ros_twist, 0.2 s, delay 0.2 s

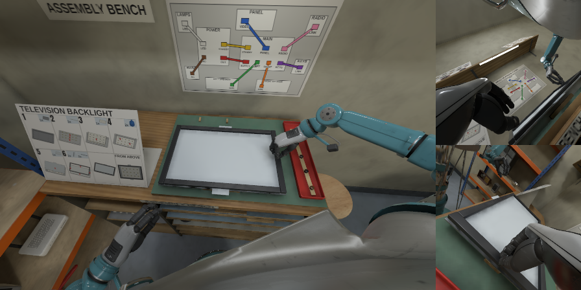R 379 -375 80, 0 0 -100, 39 92 0, 0, tips 15 39 125, 21 51 126, 4 50 125. L 302 98 112, 56 -66 -50, -32 38 -87, 18, tips 15 -31 124, 21 -64 125, 4 -63 125. Base. Head -20 52. Camera 114 -25 613, 58 -21 -79, -34 -94 0

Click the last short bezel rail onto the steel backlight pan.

right_twist: {linear: {x: 0.001, y: 0.001, z: -0.009}, angular: {x: 0.00, y: 0.00, z: 0.00}}
right_gripper: {position: 0.000}
right_thumb: {thumb_x: 0.012, thumb_y: 0.084, thumb_z: -0.050}
right_index: {index_x: -0.003, index_y: -0.051, index_z: -0.032}
right_middle: {middle_x: 0.002, middle_y: -0.028, middle_z: -0.017}
left_twist: {linear: {x: 0.000, y: 0.000, z: 0.000}, angular: {x: 0.00, y: 0.00, z: 0.00}}
left_gripper: {position: 0.017}
left_thumb: {thumb_x: 0.000, thumb_y: 0.000, thumb_z: 0.000}
left_index: {index_x: 0.000, index_y: 0.000, index_z: 0.000}
left_middle: {middle_x: 0.000, middle_y: 0.000, middle_z: 0.000}
cmd_vel: {linear: {x: 0.000, y: 0.000}, angular: {z: 0.00}}
head: {pan: 0.00, tilt: 0.00}
